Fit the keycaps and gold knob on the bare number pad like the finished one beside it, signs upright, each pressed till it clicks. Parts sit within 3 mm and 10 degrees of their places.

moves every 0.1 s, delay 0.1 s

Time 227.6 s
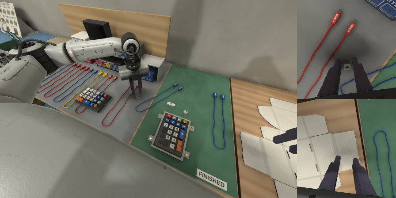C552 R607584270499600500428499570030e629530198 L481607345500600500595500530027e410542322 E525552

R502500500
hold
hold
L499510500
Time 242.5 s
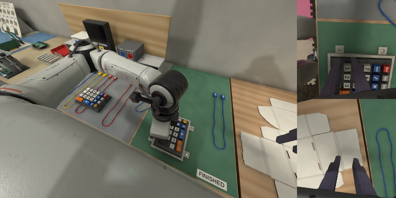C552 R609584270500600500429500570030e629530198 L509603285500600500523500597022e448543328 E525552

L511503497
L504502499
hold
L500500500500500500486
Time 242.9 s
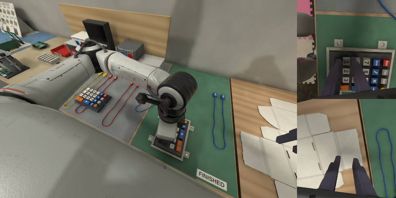C552 R609584270500600500429500570030e629530198 L513604284500600500523500597022e452543328 E525552

hold
hold
hold
hold
hold
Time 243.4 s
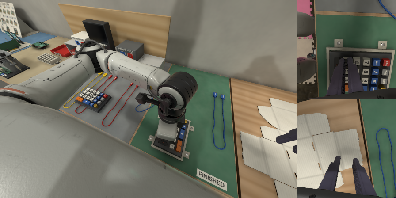C552 R609584270500600500429500570030e629530198 L513604284500600500523500597007e452543328 E525552

hold
L500503500
L500505500
L500504500500502500500
L500503500500504500500
L500504500
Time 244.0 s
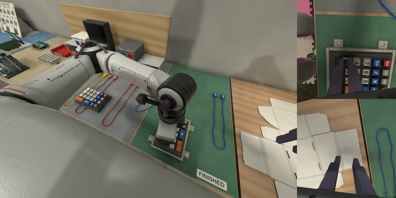C552 R609584270500600500429500570030e629530198 L513604284500600500524500597007e452544328 E525552

hold
L500506500500501500500
L500509500
L500511500
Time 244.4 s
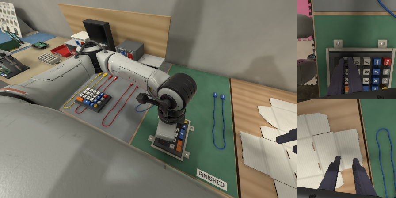C552 R609584270500600500429500570030e629530198 L513604284500600500527500596007e452544328 E525552

L500514500
hold
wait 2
L500503500
L500495501499500500521
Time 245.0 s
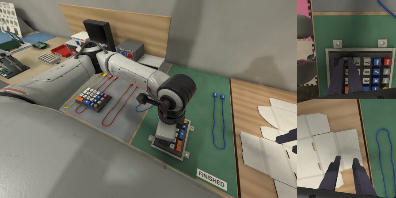C552 R609584270500600500429500570030e629530198 L513605284500600501528499596007e452544328 E525552

L501490504
L502488510500501500500
L505491522500502500500
L507493535500503500500
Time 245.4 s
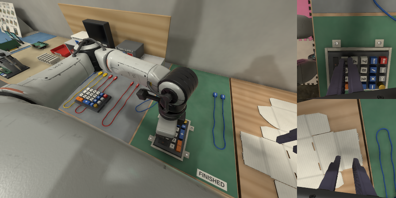C552 R609584270500600500429500570030e629530198 L513602285500600500528500596007e451542328 E525552

L510495549500504500500
L512498559500505500500
L512503562501506500500
L512507561501505499500
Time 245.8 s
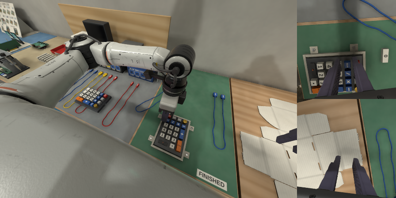C552 R609584270500600500429500570030e629530198 L517599306500600499534501594028e446540329 E525552

L511511552501504499500
L508515540501504500500
L505515524501503500500
L503512511
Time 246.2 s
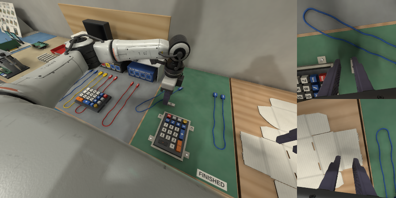C552 R609584270500600500429500570030e629530198 L521604328500600499540501592028e447541329 E525552

L501507503
hold
L500501500
hold
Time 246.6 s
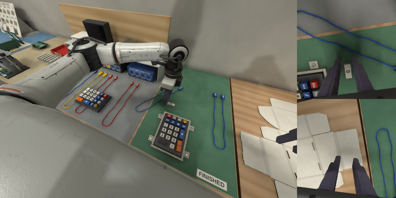C552 R609584270500600500429500570030e629530198 L522607331500600500541500591028e447542328 E525552

L500502500500501500500
L501509500
L501516500
L500515500
